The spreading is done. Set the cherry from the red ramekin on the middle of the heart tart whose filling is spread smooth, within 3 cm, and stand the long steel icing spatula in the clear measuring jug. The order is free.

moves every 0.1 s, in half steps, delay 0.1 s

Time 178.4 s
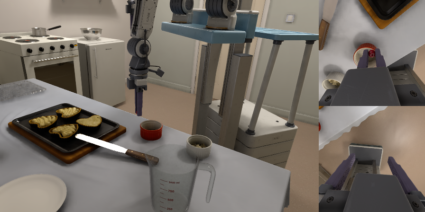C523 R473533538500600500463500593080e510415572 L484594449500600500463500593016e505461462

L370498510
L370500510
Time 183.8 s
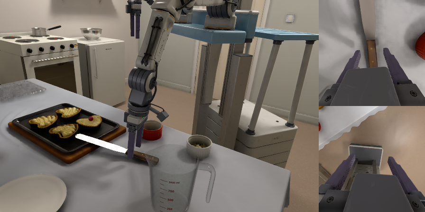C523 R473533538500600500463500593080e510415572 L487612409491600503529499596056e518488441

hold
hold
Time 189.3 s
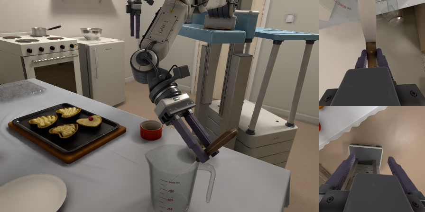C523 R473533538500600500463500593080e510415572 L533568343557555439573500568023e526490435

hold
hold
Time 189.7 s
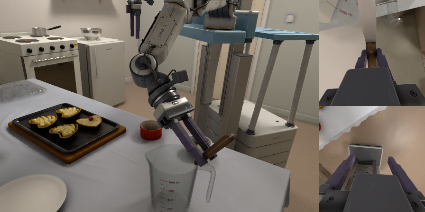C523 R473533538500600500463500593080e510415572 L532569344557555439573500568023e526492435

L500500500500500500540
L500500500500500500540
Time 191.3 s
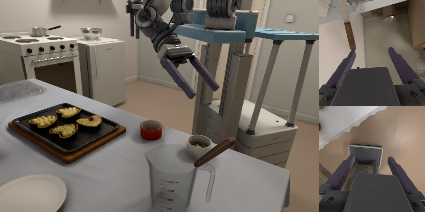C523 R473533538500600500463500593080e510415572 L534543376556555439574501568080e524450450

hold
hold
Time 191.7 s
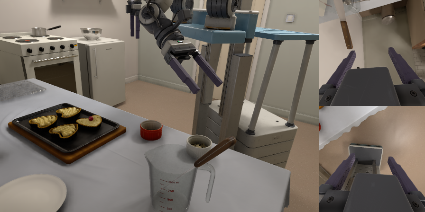C523 R473533538500600500463500593080e510415572 L535542378556556439573500568080e525447451

hold
hold
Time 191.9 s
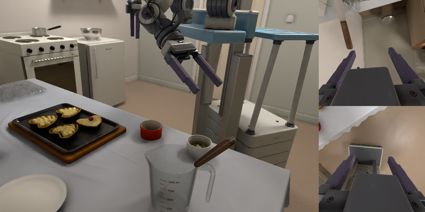C523 R473533538500600500463500593080e510415572 L535542378557556439573500568080e525447451

hold
hold
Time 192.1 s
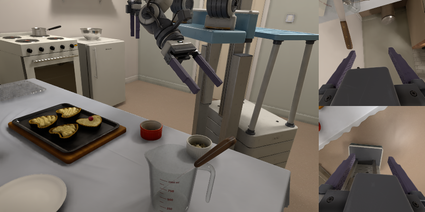C523 R473533538500600500463500593080e510415572 L535542378557555439573500568080e525447451

hold
hold
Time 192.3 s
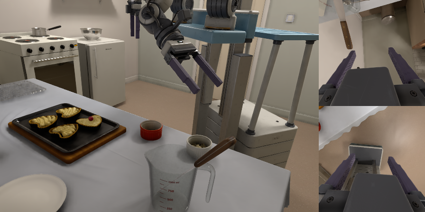C523 R473533538500600500463500593080e510415572 L535542378557555439573500568080e525447451

done
